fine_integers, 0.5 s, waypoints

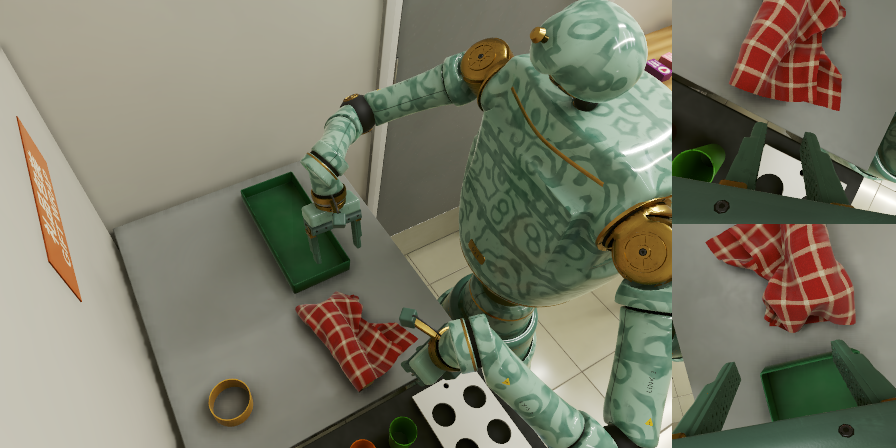R 435 -100 150, -3 30 -95, 99 11 1, 84. L 385 178 147, 14 -35 -93, -92 -39 0, 32. Base. Camera 661 468 1026, -22 -57 -79, -94 35 1
43461,-10035,15037,-19334,-21617,-3114,8392,38466,17754,14704,24078,-15976,4649,3183,0,0,0

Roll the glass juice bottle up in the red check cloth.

42807,-2396,11838,-19335,-21612,-3115,4157,38468,17742,14704,24078,-15973,4653,3183,1,3,-1
